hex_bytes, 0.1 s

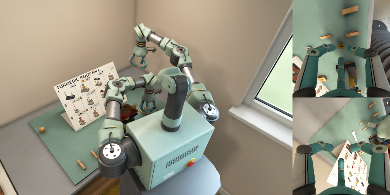R 2 706 1103, 0 100 0, -37 0 -93, 43, tips 0 -29 133, 26 15 133, -25 15 133. L 67 915 914, 0 100 0, 89 0 -46, 37, tips 0 26 146, 23 -13 146, -23 -13 146. Base. Camera 986, 4 67 75, 100 -6 0

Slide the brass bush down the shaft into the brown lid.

800800800800800800B25800800800800800800800800800800800800800800800BD7800800800800800800800800800800800800
